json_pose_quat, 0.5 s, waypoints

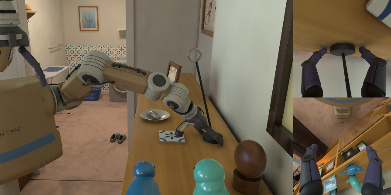R 285 8 1622, 0 0 -100, 0 100 0, 126, tips 0 -74 146, 0 74 147. L 518 569 1379, 18 65 -74, -97 26 -1, 86, tips 0 54 146, 0 -49 147. Camera 980 -194 1797, -69 66 -30, 69 72 1
{"right": {"position": [0.285, 0.008, 1.622], "rotation": [0.001, 0.000, -1.000, 0.001], "gripper": 0.126, "thumb": [0.000, -0.074, 0.146], "index": [0.000, 0.074, 0.147]}, "left": {"position": [0.518, 0.569, 1.379], "rotation": [0.287, -0.568, 0.740, 0.217], "gripper": 0.086, "thumb": [0.000, 0.054, 0.146], "index": [0.000, -0.049, 0.147]}}

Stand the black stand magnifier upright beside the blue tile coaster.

{"right": {"position": [0.284, 0.007, 1.623], "rotation": [0.001, 0.000, -1.000, 0.000]}, "left": {"position": [0.506, 0.561, 1.382], "rotation": [0.339, -0.408, 0.832, 0.162], "gripper": 0.093, "index": [0.000, -0.055, 0.147]}}
